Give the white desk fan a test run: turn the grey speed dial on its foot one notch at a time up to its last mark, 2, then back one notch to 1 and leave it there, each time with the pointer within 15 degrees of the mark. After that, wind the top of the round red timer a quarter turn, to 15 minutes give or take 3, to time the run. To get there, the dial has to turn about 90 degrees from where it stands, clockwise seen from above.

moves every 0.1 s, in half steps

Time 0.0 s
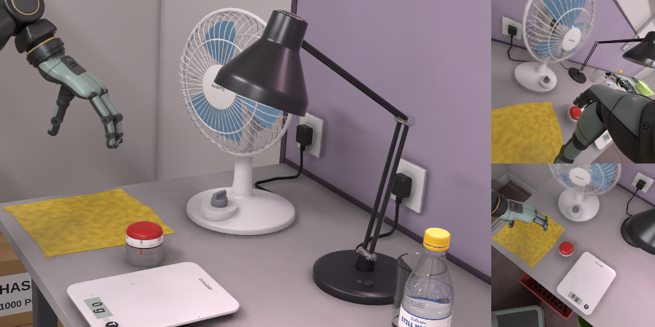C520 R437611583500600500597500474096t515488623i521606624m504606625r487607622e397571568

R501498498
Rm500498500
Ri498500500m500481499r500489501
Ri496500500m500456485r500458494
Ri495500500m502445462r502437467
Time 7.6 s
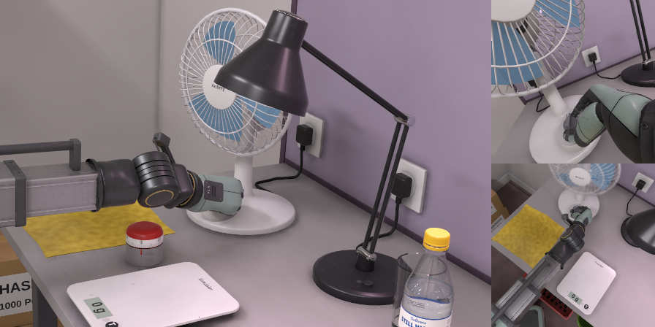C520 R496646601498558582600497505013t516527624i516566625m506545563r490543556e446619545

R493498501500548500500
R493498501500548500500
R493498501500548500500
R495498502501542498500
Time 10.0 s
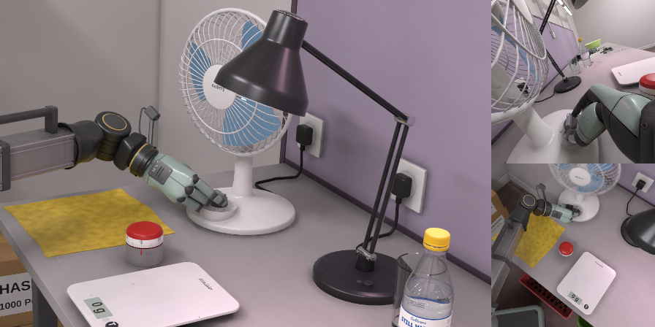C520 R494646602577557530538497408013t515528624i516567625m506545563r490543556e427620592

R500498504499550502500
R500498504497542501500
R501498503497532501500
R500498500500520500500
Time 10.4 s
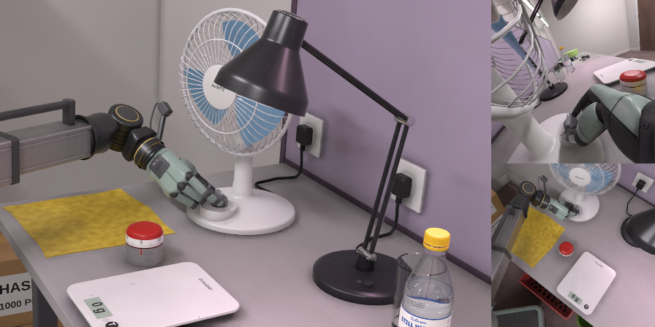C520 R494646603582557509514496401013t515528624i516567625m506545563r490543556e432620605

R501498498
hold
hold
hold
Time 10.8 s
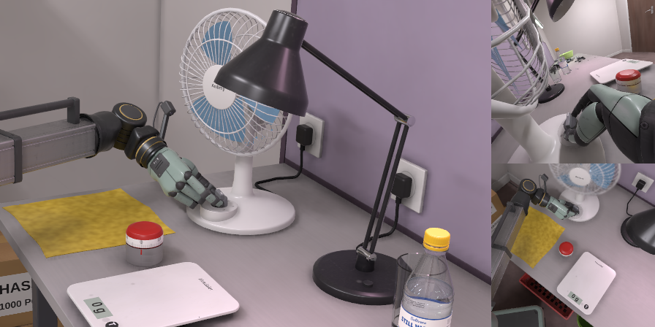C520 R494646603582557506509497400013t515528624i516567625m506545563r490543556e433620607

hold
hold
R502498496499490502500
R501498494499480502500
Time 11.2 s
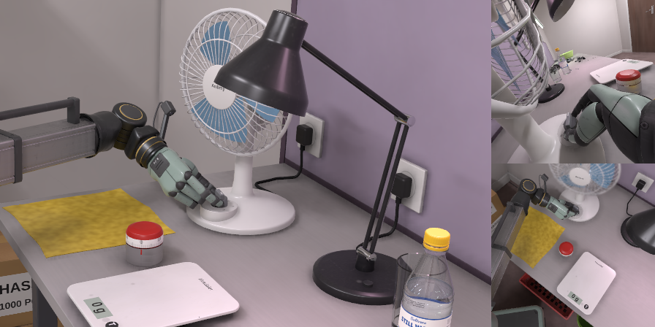C520 R494646603582557507510497401013t515528624i516567625m506545563r490543556e433620606

R502498492500466500500
R503498490500458500500
R503498490500452500500
R505498491500452500500
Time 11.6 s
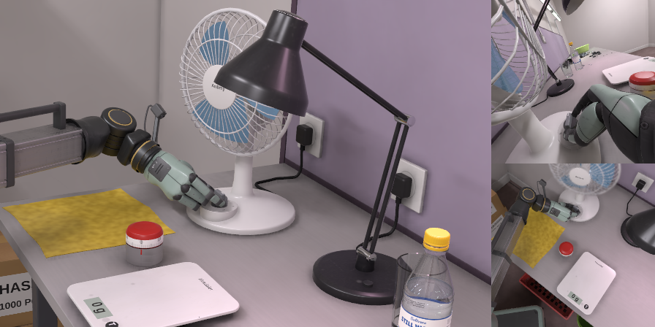C520 R494646602579558522529496404013t516528624i516566625m506545563r490543556e428619595

R505498491500452500500
R505498491500450500500
R505498491500450500500
R506498492503450499500
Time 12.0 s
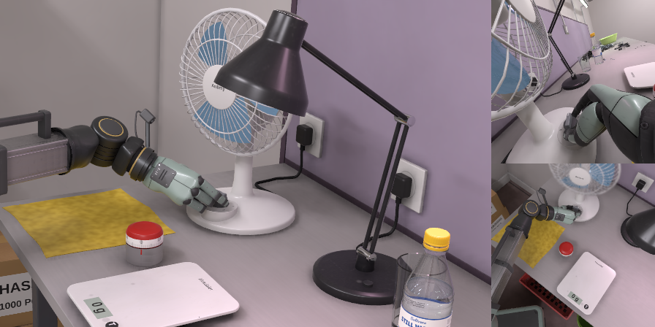C520 R494646602567558546559496419013t516528624i516566625m506545563r490543556e426619581

R506498492502452501500
R506498492502450501500
R508498493500450500500
R508498493500452500500
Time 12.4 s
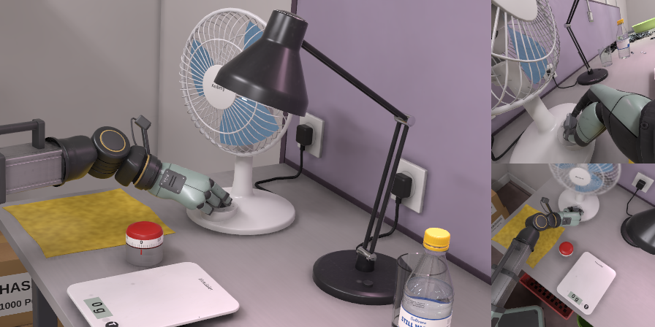C520 R495646602550558564580497440013t516528624i516566625m506545563r490543556e428619567

R507498495500460500500
R506498496501470498500
R504498497501482498500
hold
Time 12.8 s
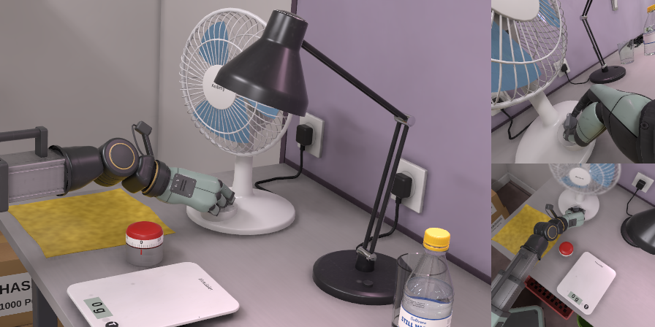C520 R495646602538558573590496456013t516528624i516566625m506545563r490543556e431619559

hold
hold
hold
hold
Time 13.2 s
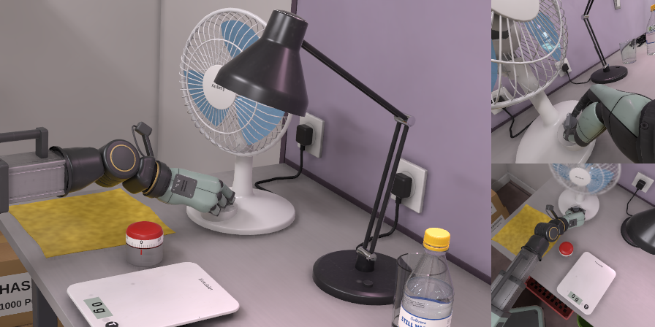C520 R495646601536558573591496458013t516528624i516566625m506545563r490543556e431620558

R501498498t502521493i502481494
R500498496t501507498i501493498
Rt500499500i501500500
Ri500501500
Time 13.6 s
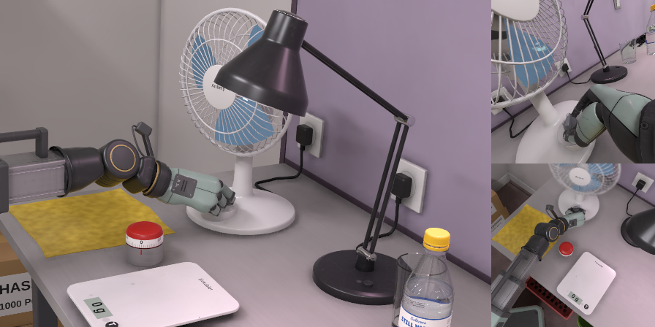C520 R495646601536558573591496458015t516526624i516567625m506545563r490543556e431619558

R500496496
R497494492t500500499i500501500
R492492480499498502500t500498500i500503500
R485486468t500492500i500508500m500499503r500499503
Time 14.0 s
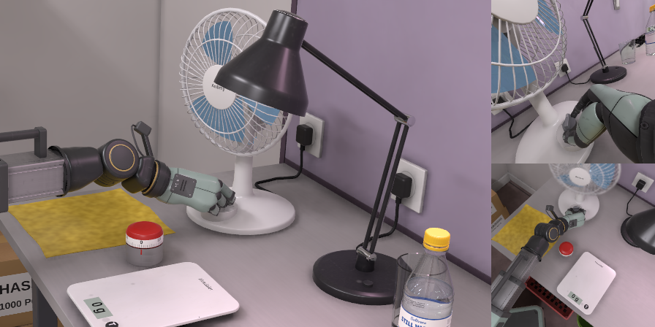C520 R494645600536558573591496458017t516525624i516569625m506545563r490543556e431619557

R477478452493494501500t500489500i500510500m500499506r500499505
R468470439489490499500t499488500i499512500r500499505
R460462428480484499500t499489500i499512500m500500506r500499505
R458456425473478500500t500490500i500512500m500500506r500499504
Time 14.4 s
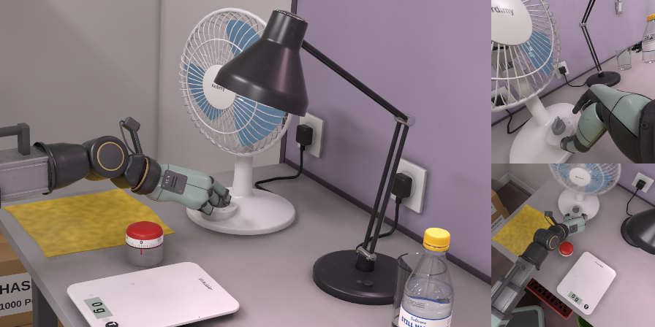C520 R489641591532562571593494464037t515512624i515583625m506544569r490542562e426614548

R459456430468474502500t500490500i500511500r500499504
R463460441466470501500i500506500
R466466451466470501500i500502500m500500501
R471470456466470501500t500498500i500499500
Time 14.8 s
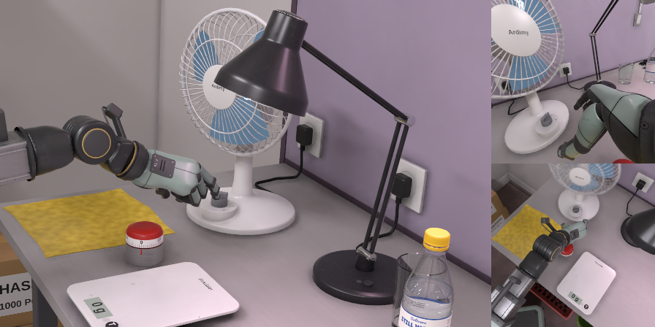C520 R482635580521576562598489481051t515502624i515593625m506544574r490541566e423604537

R473474461466472501500
R474478462466472501500
R474482467466472501500
R475484469466472501500
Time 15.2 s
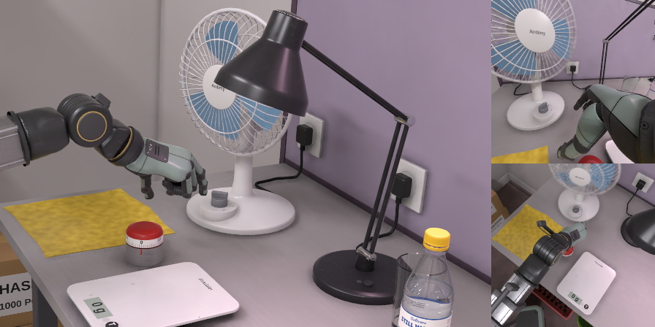C520 R477631573511587548599487500052t515501624i515592625m506544574r490541566e423597533

R476486472466472501500
R477488470466472501500
R478494473466470501500
R478496473466470501500
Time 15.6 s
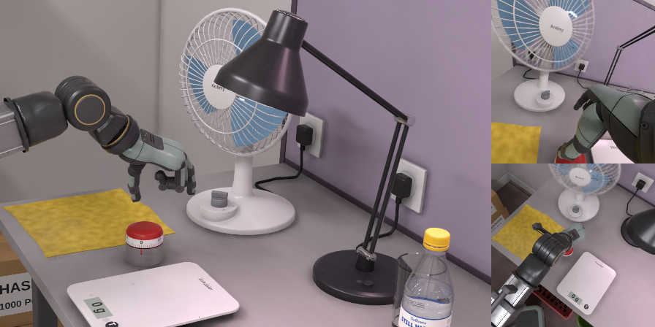C520 R473630568505594532598489517052t515501624i515592625m506544574r490541566e423592531

R479502476466472501500
R478506477466472501500
R479510480468476502500
R482514482472478502500
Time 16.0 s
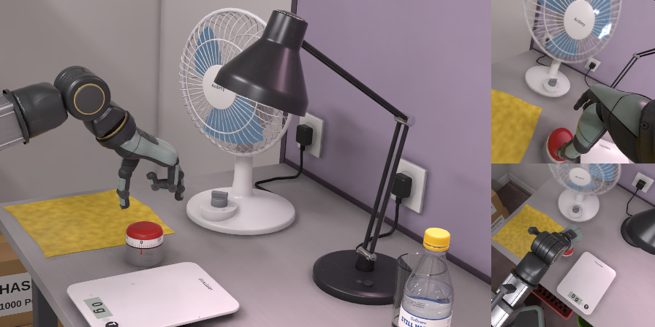C520 R468631563501599510592495538052t515501624i515592625m506544574r490541566e422589532

R488520485479484501500
R492522489487488500500
R495516493493494501500
hold
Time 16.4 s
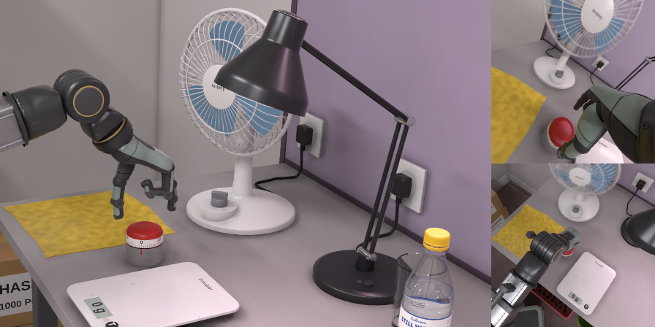C520 R466634560500600501589499545052t515501624i515592625m506544574r490541566e422590532

hold
R501500498
hold
hold
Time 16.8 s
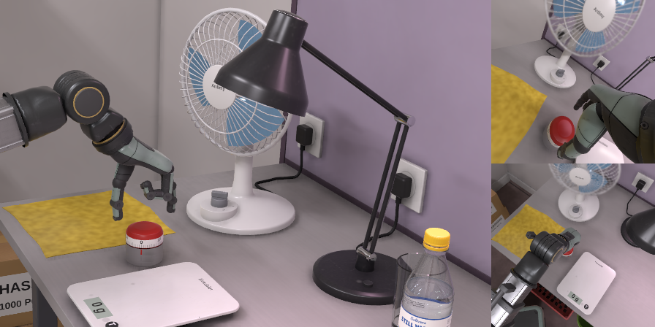C520 R466635560500600500589500546052t515501624i515592625m506544574r490541566e422590532

hold
hold
hold
R500510500t500501500i500498500
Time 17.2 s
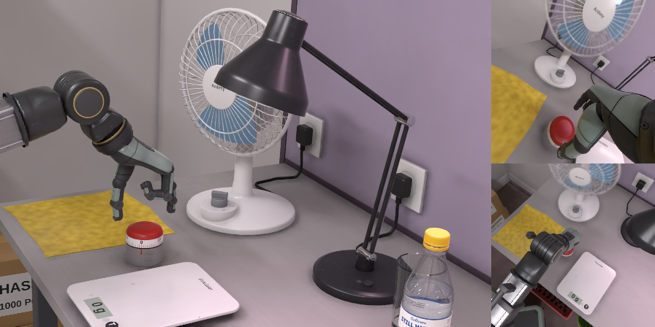C520 R466635560500600500589500546052t515501624i515592625m506544574r490541566e422590532

R500522500500498500500t500503500i500496500
R500538500t500509501i500490501m500500498r500500498
R501546498t500502500i500498500m500500501r500499500
R501542498t500504500i500497500m500500501
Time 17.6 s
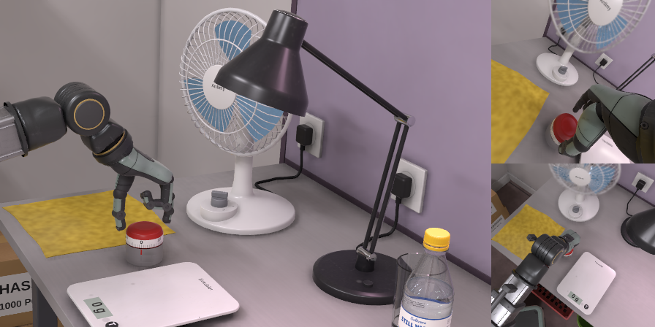C520 R466641561500600500589500546043t515507625i515585626m506544573r490541565e422595532

R501532498t500505500i500496500m500500501
R501516498t500509500i500492500
R501508498t500509500i500496500
Rt500504500i500495500
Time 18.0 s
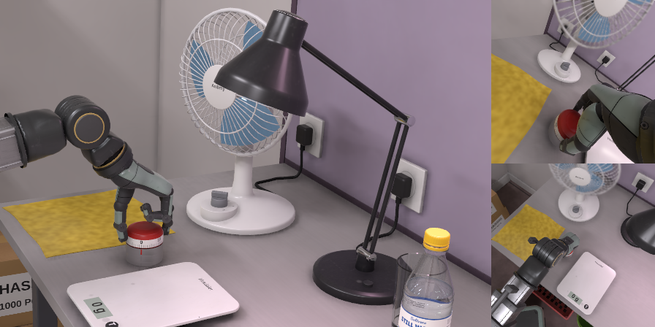C520 R466645561500600500589500546038t515510625i515583626m506544574r490540566e422598532

Rt501515498i502483498m500500497r500501498
Rt502527495i503471494r500500497
Rt502530494i503469493m500500497r500500497
Rt502533493i503467492m500500497r500500497
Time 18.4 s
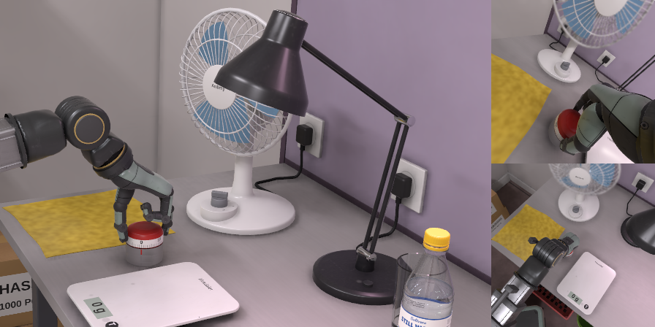C520 R466645561500600500589500546036t515511624i515581625m506544572r490540563e422598532

Rm500500497r500500497
Rm500500497r500500497
Rm500500497r500501497
hold
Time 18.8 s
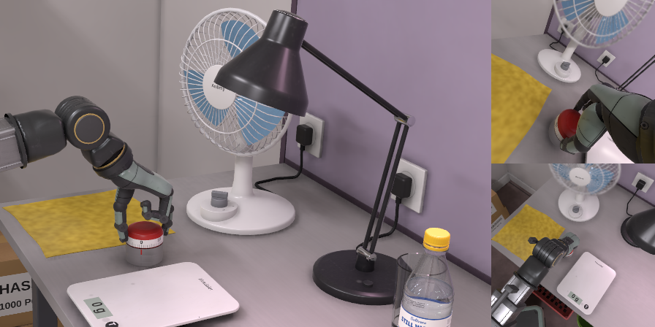C520 R466645561500600500589500546036t515512625i515581625m506544568r490540559e422598532

Rm500500497r500501498
R501502498
R501508498m500500497r500501498
R501510498
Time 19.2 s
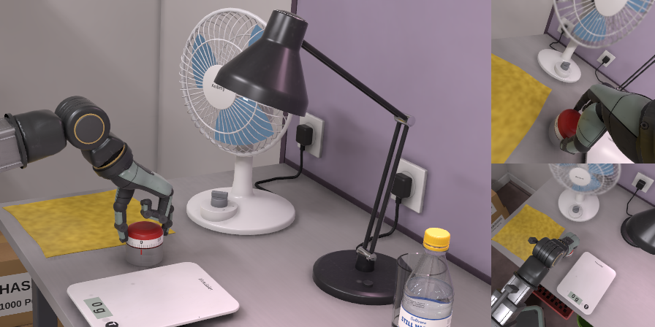C520 R466645561500600500589500546036t515512624i515581625m506544564r490542557e422599532

R501512498
R501512498500510500500m500501499r500501499
R501510498500522500500
R501510498500542500500
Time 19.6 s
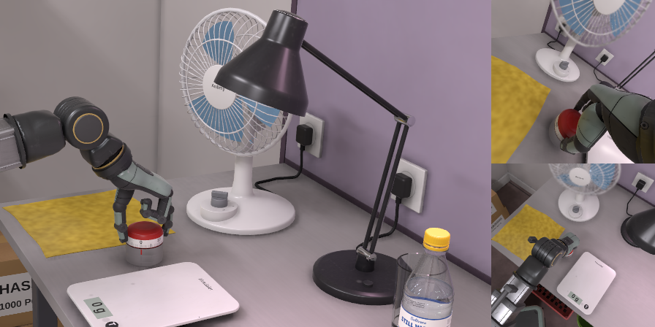C520 R466645561500600500590500544036t515512624i515581625m506544563r490543556e421599533

R501510498500558500500
R501510498500570500500
R501510498500576500500
R501510498500578500500
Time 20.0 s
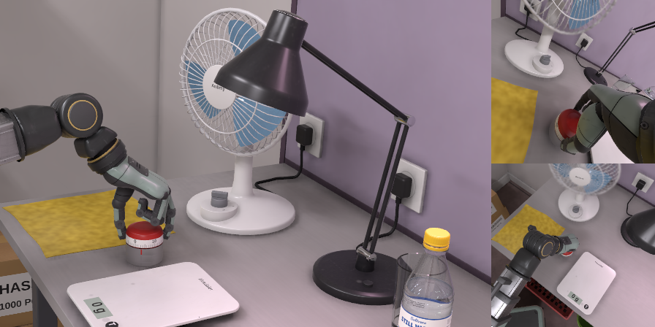C520 R466645561500600500599500511036t514512624i515581625m506545563r490543555e419599541

R501510498498578499500
R501510498498576499500
R501510498500576500500
R501510498500576500500
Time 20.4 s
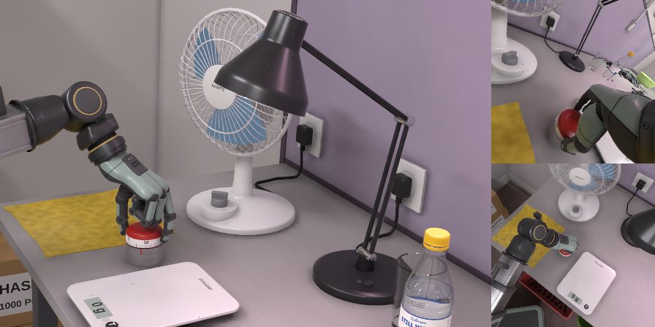C520 R466645561500600500592500461036t514511624i515581625m506545563r490543555e420599552

R501510498500578500500
R501510498499578502500
R501510498499578502500
R501510498499568502500
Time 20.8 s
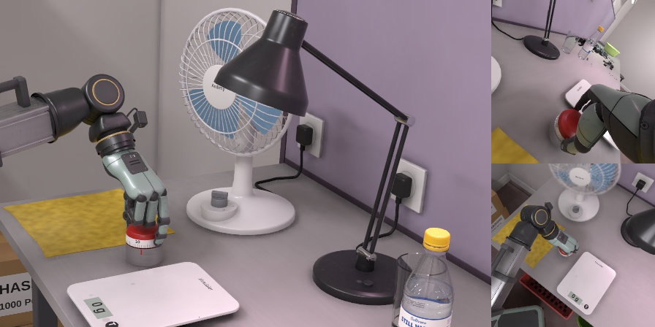C520 R466645560500600501565500424036t514511624i515581625m506545563r490543555e427598562

R500510500497556501500
R500510500498536499500
hold
R501510498500506500500t505533493
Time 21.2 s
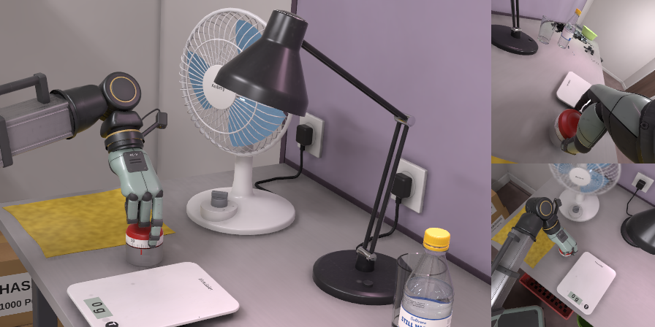C520 R466645561501600500544499410036t513512624i515581625m506545563r490543555e432598567

hold
hold
R501504498t504527496i502473495
R501500498t502510499i501490499
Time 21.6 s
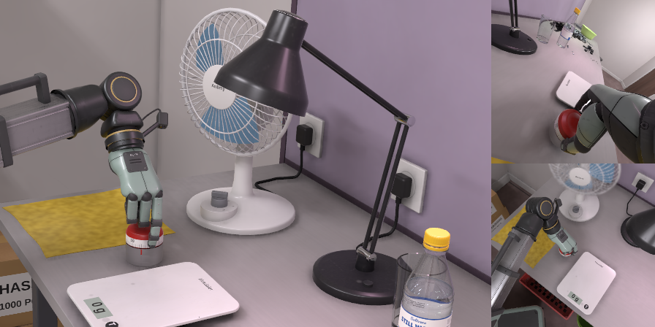C520 R466645560501600500543500410036t514511624i515581625m506545563r490543555e432598567

Rt499500500i501500500
R501500498t499499500i501500500
Ri500501500
R501498498t500499500
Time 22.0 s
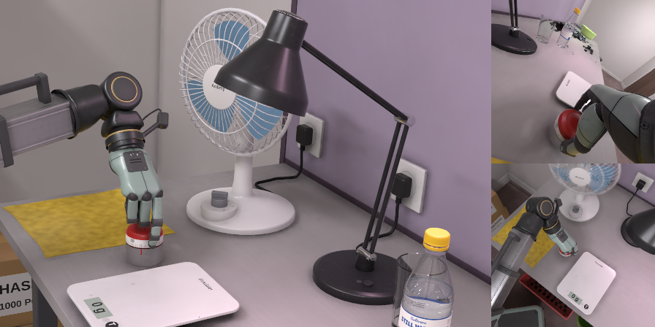C520 R466645560500600500543500410040t513509624i515583625m506545563r490543555e432598567

R500490500t500498500i500502500
R501478498t500494500i500506500m500499503r500499503
R501454498t501493500i500509500m500499507r500498506
R501432498t501492500i500510500m500499508r500497507
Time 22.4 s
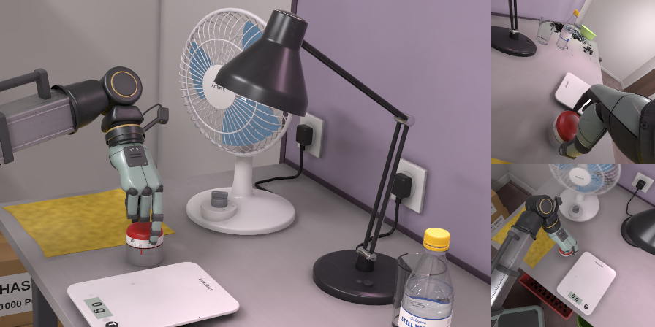C520 R466643561500600500543499410046t513505624i515588625m506544564r490542557e432595567

R501418498t501491500i500510500m500500506r500499506
R499416497t501492500m500500505r500500504
R499428497r500500503
R501444498t500499500
